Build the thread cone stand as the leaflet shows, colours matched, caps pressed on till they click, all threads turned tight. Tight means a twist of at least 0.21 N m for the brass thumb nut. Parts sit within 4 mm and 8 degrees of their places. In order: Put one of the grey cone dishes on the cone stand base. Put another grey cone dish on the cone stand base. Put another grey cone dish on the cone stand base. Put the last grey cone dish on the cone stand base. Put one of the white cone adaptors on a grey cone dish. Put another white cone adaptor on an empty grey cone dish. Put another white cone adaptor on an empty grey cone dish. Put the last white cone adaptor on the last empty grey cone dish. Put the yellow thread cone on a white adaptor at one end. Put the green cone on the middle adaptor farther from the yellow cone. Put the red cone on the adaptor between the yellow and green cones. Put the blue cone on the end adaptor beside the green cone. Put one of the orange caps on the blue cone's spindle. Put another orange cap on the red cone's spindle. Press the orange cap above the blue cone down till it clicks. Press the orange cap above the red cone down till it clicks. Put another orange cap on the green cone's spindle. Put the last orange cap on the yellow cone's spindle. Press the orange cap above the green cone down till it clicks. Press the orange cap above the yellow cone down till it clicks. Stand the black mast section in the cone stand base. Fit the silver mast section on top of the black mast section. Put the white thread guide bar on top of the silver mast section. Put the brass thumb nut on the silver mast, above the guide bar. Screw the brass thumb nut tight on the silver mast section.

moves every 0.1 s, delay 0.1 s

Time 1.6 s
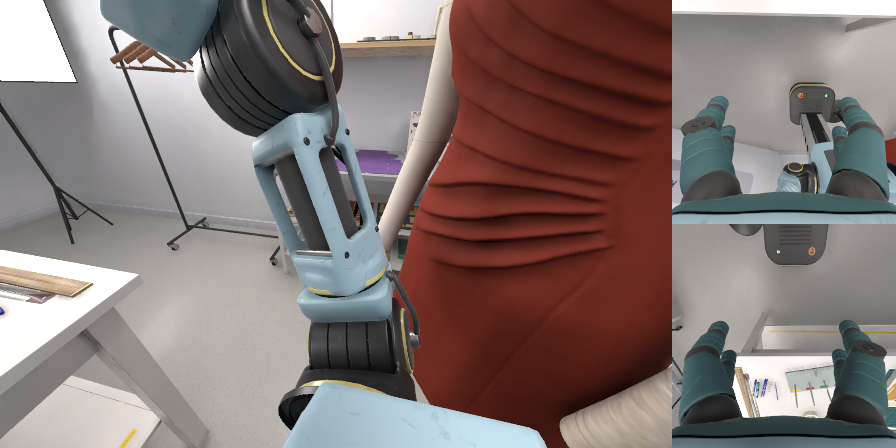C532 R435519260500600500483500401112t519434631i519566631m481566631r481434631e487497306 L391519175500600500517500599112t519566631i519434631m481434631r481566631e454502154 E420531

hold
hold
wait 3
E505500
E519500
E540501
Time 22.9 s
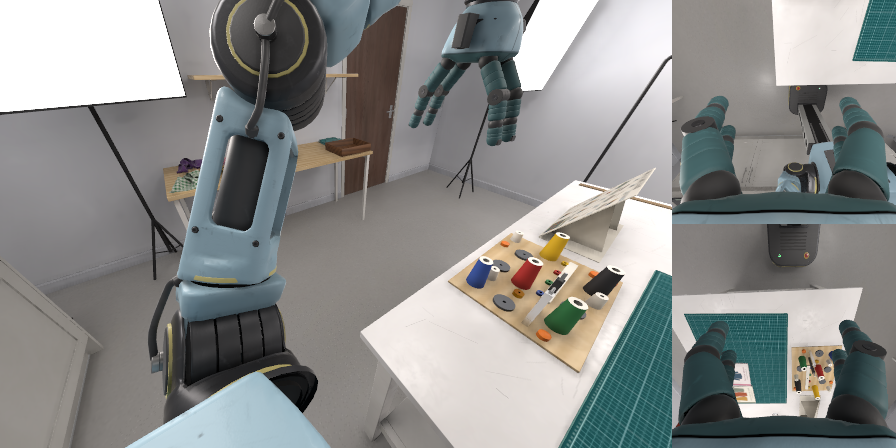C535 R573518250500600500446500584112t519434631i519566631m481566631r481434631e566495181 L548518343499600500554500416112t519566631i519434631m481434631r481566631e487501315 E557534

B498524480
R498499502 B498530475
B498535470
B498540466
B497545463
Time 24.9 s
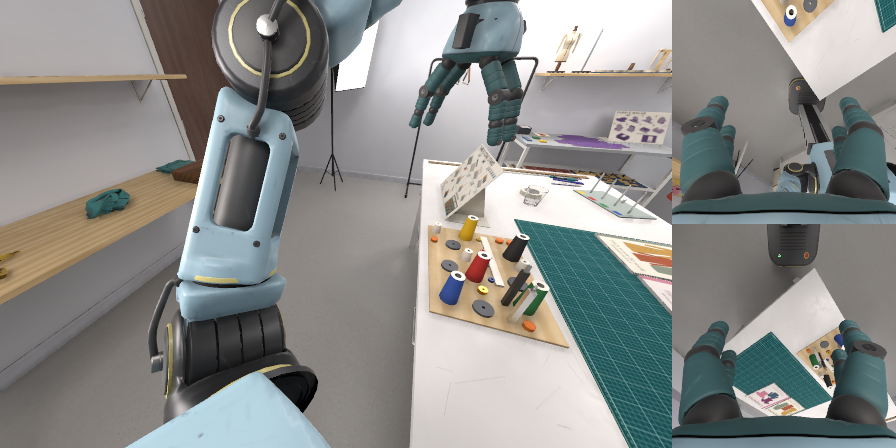C535 R574517250500600500446500584112t519434631i519566631m481566631r481434631e569495180 L548518343500600500554500416112t519566631i519434631m481434631r481566631e489501312 E557534

B498557452
B498554455
B498550458
B497546462
B498541465
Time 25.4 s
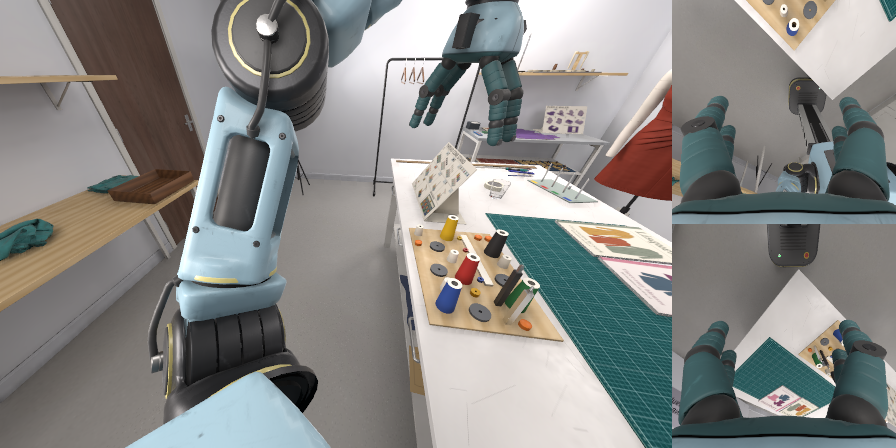C535 R574517250500600500446500584112t519434631i519566631m481566631r481434631e568495180 L548518343500600500554500416112t519566631i519434631m481434631r481566631e488501312 E557534

B498536469
B498531474
B498526479
B498520483
B499514488
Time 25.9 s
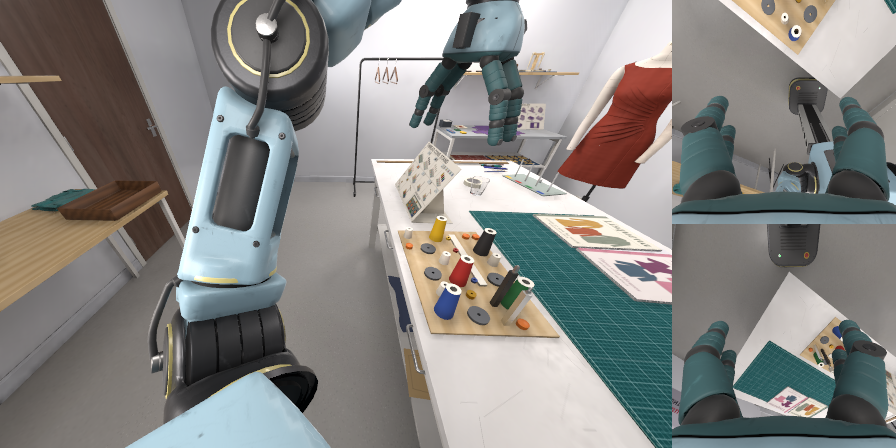C535 R574517250500600500446500584112t519434631i519566631m481566631r481434631e567495180 L548518343500600500554500416112t519566631i519434631m481434631r481566631e488500313 E557534

B499508493
B500504497
B501504497
B503509495
B506515492
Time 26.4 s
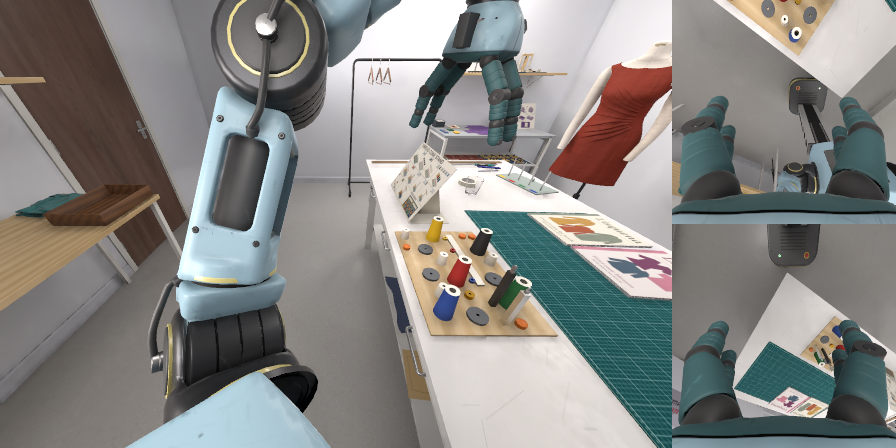C535 R573517250500600500446500584112t519434631i519566631m481566631r481434631e566495181 L548518343500600500554500416112t519566631i519434631m481434631r481566631e488501315 E557534

B508522489
B510528486
B511533483
B513537480
B515542477
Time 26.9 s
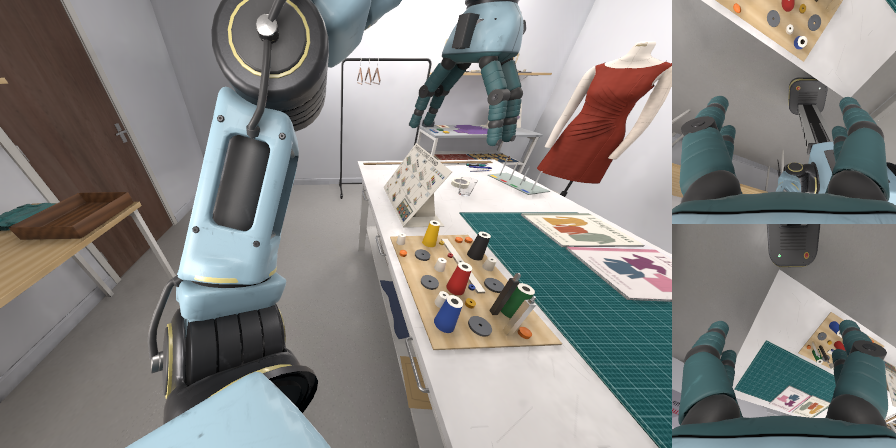C535 R574517250500600500446500584112t519434631i519566631m481566631r481434631e567495180 L548518343500600500554500416112t519566631i519434631m481434631r481566631e488501313 E557534

B517547474
B519551472
B520555471
B521558469
B522560468
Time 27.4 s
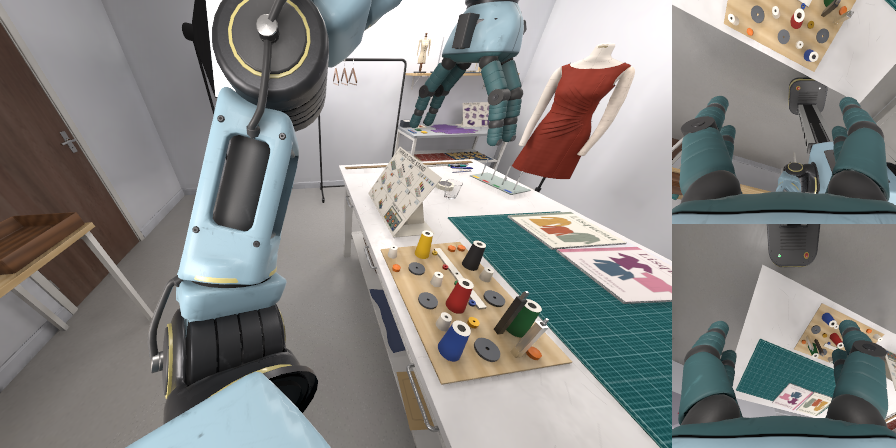C535 R574517250500600500446500584112t519434631i519566631m481566631r481434631e567495179 L548518343499600500554500416112t519566631i519434631m481434631r481566631e488501312 E557534

B523562466
B524565465
B525566464
B525566465
B525566465
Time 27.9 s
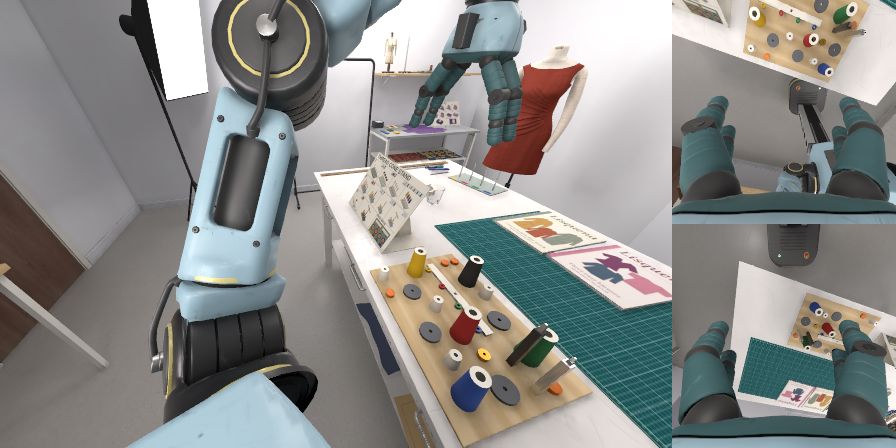C535 R574517250500600500446500584112t519434631i519566631m481566631r481434631e568495179 L548518343500600500554500416112t519566631i519434631m481434631r481566631e488501311 E557534

B524566464
B524565464
B523564466
B523562467
B522560468
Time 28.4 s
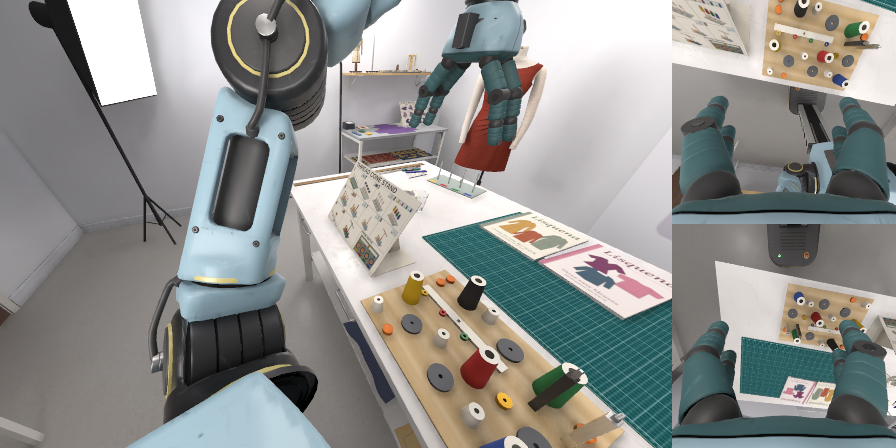C535 R573517250500600500446500584112t519434631i519566631m481566631r481434631e568495178 L548518343500600500554500416112t519566631i519434631m481434631r481566631e488501311 E557534

B521556470
B519553472
B518549474
B516545476
B514540478
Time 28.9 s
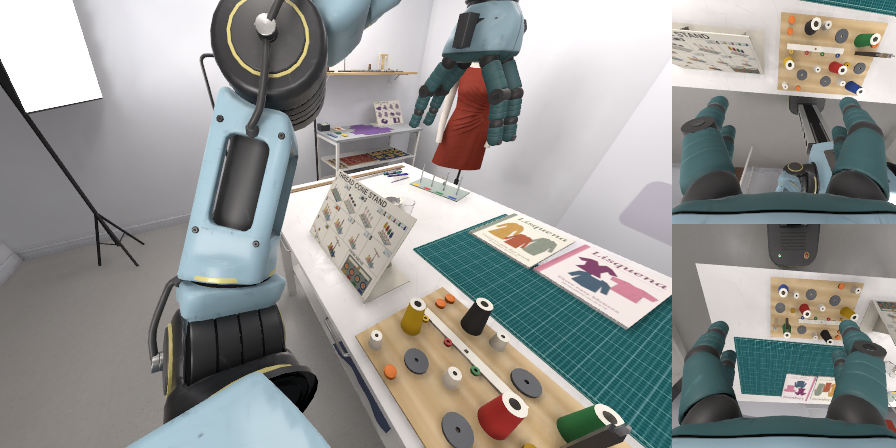C535 R573517250500600500446500584112t519434631i519566631m481566631r481434631e567495179 L548518342500600500554500416112t519566631i519434631m481434631r481566631e488500312 E557534

B512535481
B511530484
B509524487
B507519490
B504513493
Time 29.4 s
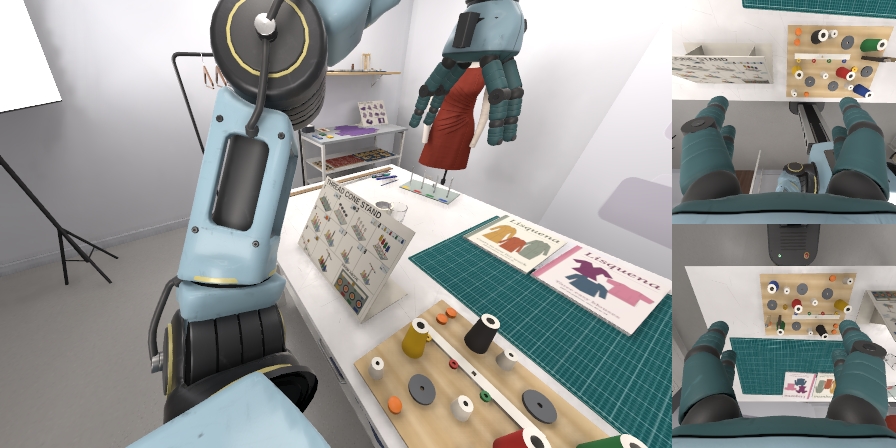C535 R573517250500600500446500584112t519434631i519566631m481566631r481434631e566495179 L548518342500600500554500416112t519566631i519434631m481434631r481566631e488500313 E557534

B502507496
hold
hold
hold
hold
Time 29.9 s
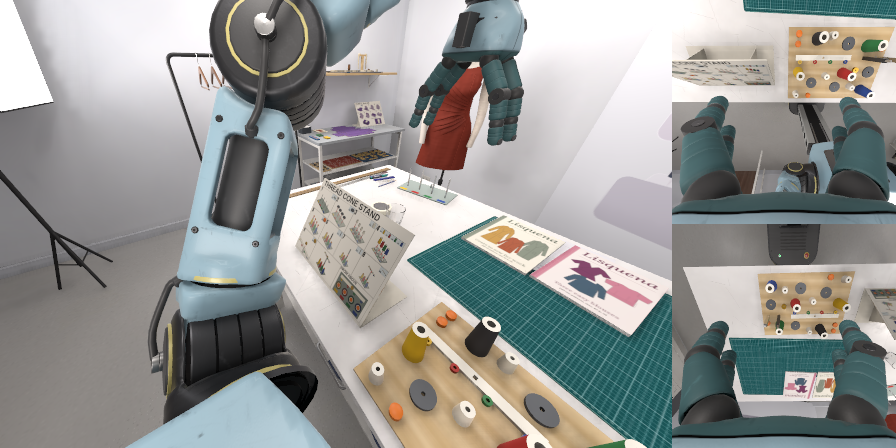C535 R573517250500600500446500584112t519434631i519566631m481566631r481434631e566495181 L548518342500600500554500416112t519566631i519434631m481434631r481566631e488500315 E557534

hold
hold
hold
hold
hold
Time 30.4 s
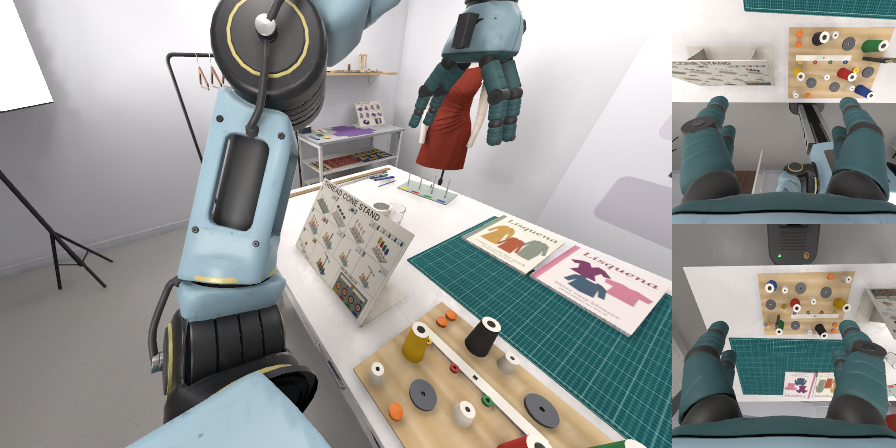C535 R573517250500600500446500584112t519434631i519566631m481566631r481434631e566495181 L548518343500600500554500416112t519566631i519434631m481434631r481566631e488500314 E557534

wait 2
E498501
E484507
E456518
E422531
E390544
